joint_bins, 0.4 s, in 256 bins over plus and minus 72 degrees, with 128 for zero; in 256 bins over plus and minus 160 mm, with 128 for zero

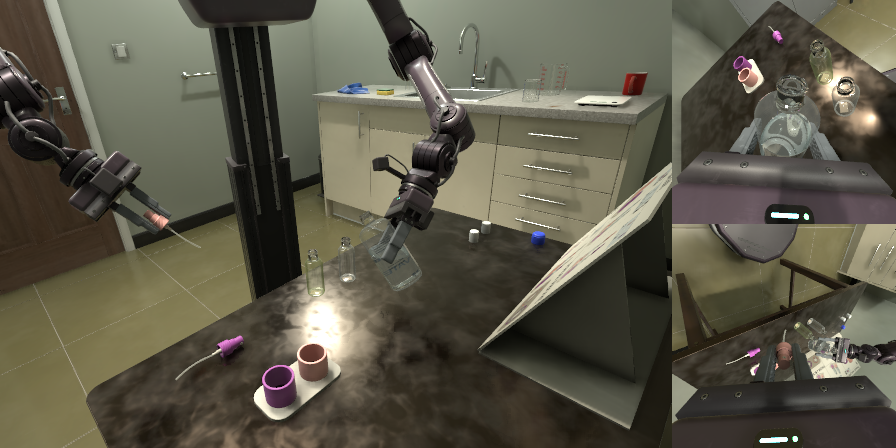R joints 23 87 -86 109 -7 19 -98, 282 -276 177, 24 65 -72, -38 75 54, 21. L joints 11 26 -32 69 -47 -7 -41, 455 79 88, 23 -68 -70, -85 21 -49, 63. Torso joints 931. Base. Camera 978 -237 436, -83 36 -42, 42 91 -6

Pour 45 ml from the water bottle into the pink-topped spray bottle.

128 128 128 128 128 128 128 29 137 129 116 129 127 118 113 124 128 128 128 128
